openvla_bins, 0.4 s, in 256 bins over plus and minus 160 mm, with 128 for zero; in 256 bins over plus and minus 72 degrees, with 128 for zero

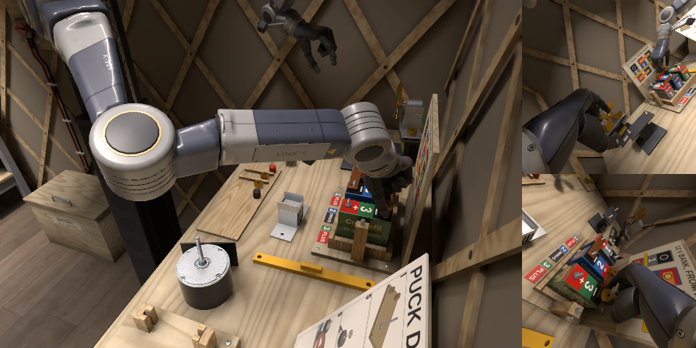R 242 58 666, 33 84 43, 40 -53 75, 15, tips 15 26 124, 15 69 125, 7 43 74, -10 40 66, -22 39 59. L 182 -311 978, 41 90 17, -56 10 82, 31, tips 15 -15 125, 15 -78 125, 6 -43 74, -10 -41 66, -22 -39 59. Base. Camera 574, -5 -82 -57

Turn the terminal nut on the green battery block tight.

128 127 128 128 120 122 40 128 128 128 128 128 128 128 128 128 128 128 128 128 128 128 128 128 128 128 128 128 81 128 128 128 128 128 128 128 128 128 128 128 128 128 128 128 128 128 128
